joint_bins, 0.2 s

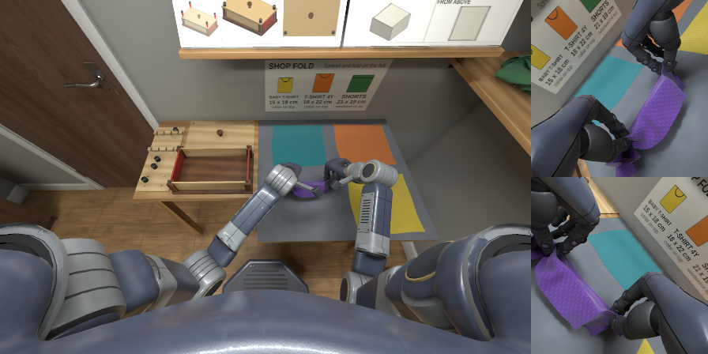R joints 53 6 -38 98 26 -73 -38, 458 -245 76, 0 0 -100, 92 38 0, 0, tips 16 38 125, 22 51 126, 8 52 127, -13 47 121, -27 49 109. L joints -51 17 9 84 -15 -65 21, 440 -99 76, 0 0 -100, -92 39 0, 0, tips 16 -38 125, 21 -53 126, 9 -52 126, -13 -47 121, -28 -48 109. Torso joints 660. Base. Head 0 60. Camera 99 -1 724, 50 0 -87, 0 -100 0

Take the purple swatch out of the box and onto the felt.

132 119 131 131 126 129 119 0 128 128 128 128 128 128 128 128 128 128 128 128 128 128 128 125 122 126 131 126 130 134 0 128 128 128 128 128 128 128 128 128 128 128 128 128 128 128 128 128 128 128 128 128
